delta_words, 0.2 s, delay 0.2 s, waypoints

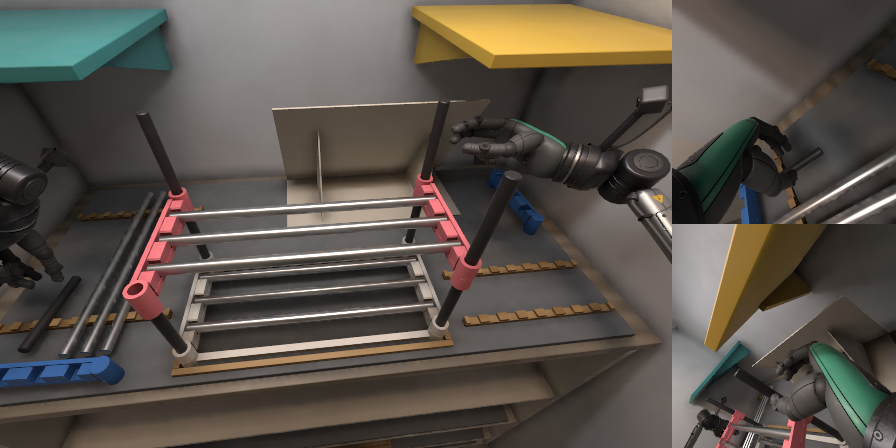R 202 230 428, -99 3 -10, -10 1 99, 28, tips 15 25 124, 24 68 126, 6 68 125, -10 40 66, -21 40 59. L -495 422 308, 10 99 -6, 99 -10 7, 27, tips 15 -26 124, 24 -68 126, 6 -68 125, -10 -40 66, -22 -39 59. Base. Head -6 40. Camera 506, 0 69 72, 100 -1 0

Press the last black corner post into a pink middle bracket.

R right 0 tipaway 0 open 1t501499500i500500500m500500500r500500499l500500500 L left 1 down 13 near 2 tipnear 3 ccw 2 tipleft 2 open 1t500500500i500500500m500500500r500500500l500500499 B500500500 E501500
